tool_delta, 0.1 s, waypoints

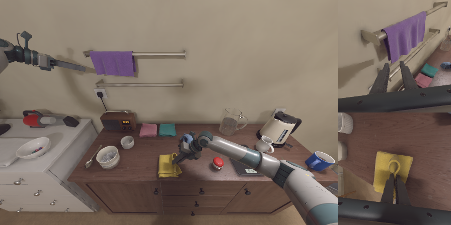R 36 654 392, -57 82 0, 82 57 0, 6. L -500 165 673, 62 42 66, 73 0 -68, 30. Base. Head 0 35. Camera 800, 0 58 82, 100 0 0

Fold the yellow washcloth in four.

R500496502500500500498 L499500499499500501500 B500500500 E499500
